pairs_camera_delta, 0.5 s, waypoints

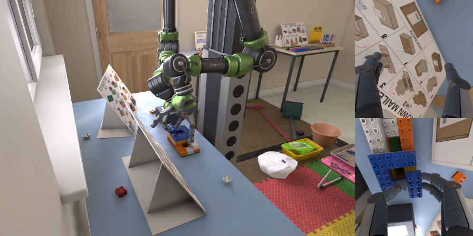R -25 44 1123, -5 89 46, -90 15 -40, 26, tips 0 -20 144, 12 22 146, -12 22 146. L -15 47 872, -34 88 32, 92 38 -8, 126, tips 0 75 145, 12 -74 147, -12 -74 147. Base. Camera 660, 1 -88 -47

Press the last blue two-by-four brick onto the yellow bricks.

R: position x=+4 y=+13 z=+6 rotation rx=-0.1 ry=+0.0 rz=-0.5 grip=-15 thumb thumb_x=+0 thumb_y=+20 thumb_z=-8 index index_x=+0 index_y=-18 index_z=-6 middle middle_x=+0 middle_y=-18 middle_z=-6 | L: position x=+0 y=+0 z=+0 thumb thumb_x=+0 thumb_y=+0 thumb_z=+0 index index_x=+0 index_y=+0 index_z=+0 middle middle_x=+0 middle_y=+0 middle_z=+0 | base forward=+0 left=+0 turn_left=+0.0
